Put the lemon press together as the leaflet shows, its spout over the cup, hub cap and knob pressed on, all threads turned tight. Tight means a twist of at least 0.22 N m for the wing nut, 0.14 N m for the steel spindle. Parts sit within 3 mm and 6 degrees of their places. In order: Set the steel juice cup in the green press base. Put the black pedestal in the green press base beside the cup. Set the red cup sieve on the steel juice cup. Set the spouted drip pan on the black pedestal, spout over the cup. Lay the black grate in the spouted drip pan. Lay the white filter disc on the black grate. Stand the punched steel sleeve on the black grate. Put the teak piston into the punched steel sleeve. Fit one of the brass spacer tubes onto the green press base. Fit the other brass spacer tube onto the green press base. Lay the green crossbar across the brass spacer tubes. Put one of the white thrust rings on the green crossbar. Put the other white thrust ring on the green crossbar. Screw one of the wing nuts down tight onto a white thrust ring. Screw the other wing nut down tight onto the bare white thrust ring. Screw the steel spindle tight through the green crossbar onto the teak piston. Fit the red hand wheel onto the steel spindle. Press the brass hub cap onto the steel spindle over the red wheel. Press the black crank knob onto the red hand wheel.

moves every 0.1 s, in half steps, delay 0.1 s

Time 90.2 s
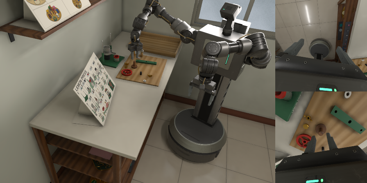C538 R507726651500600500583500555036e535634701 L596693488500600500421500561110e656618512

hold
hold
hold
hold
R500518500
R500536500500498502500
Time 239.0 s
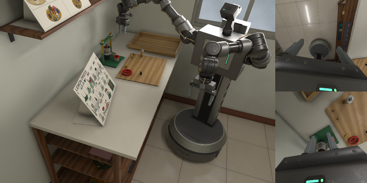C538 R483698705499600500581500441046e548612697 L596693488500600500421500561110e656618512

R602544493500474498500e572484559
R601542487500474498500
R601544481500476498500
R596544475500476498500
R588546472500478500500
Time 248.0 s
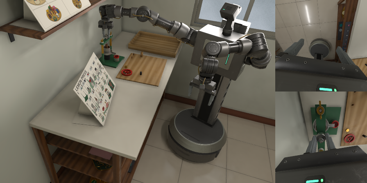C538 R447695679500600500597500477029e518638660 L596693488500600500421500561110e656618512

R500502500500618500500e496510498
R500502500500618500500e498504500
R500502500500620500500e498504500
R500502500500620500500e500500500
R500502500500614500500e498504500
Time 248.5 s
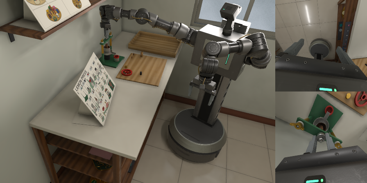C538 R447695679500600500519500402029e517641659 L596693488500600500421500561110e656618512

R500502500500588500500
R500502500500558498511
R500502500500532498500
R500502500500516500500
R500500500
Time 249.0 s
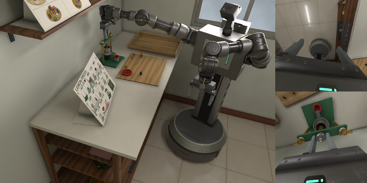C538 R447696679501600500462500408040e516644658 L596693488500600500421500561110e656618512

R500498500500502500500
hold
hold
hold
hold
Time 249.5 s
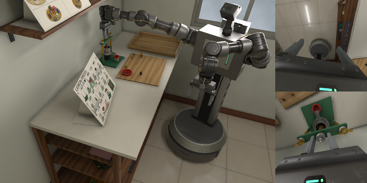C538 R447696679500600500460500408040e516645658 L596693488500600500421500561110e656618512

hold
R502498500500454500500
R502498500500408500500
R502498500500382500500
R500498500500382502500
R500498500498382502500
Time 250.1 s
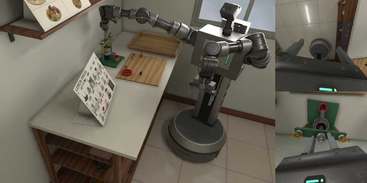C538 R447696679501600500510500400040e517639660 L596693488500600500421500561110e656618512

R500498500498382500500
R500498500500382500500
R500498500500382502500
R502498498500384502500
R502498500500382500500
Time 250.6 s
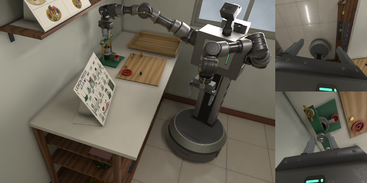C538 R447695679500600500595500468040e522630664 L596693488500600500421500561110e656618512

R500498500500382500500
R500500500498382500500
R500500500498382502500
R500498500498382502500
R500498500500384500500
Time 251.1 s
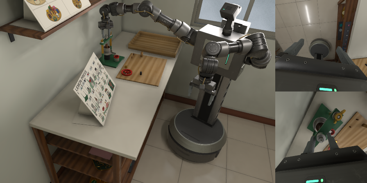C538 R447695679500600500581500558040e523629665 L596693488500600500421500561110e656618512

R502500500500384500500
R500500500500382500500e495520514
R500500500498382500500
R500498500498382500500
R502498500498384500500
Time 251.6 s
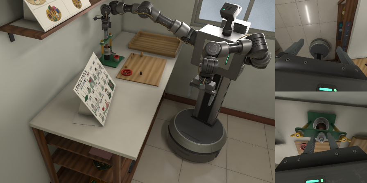C538 R447695679500600500491500600040e522633668 L596693488500600500421500561110e656618512

R502500500500384500500
R502500500500382500500
R500500500498384500500
R500500500498384500500
R502500500498382500500
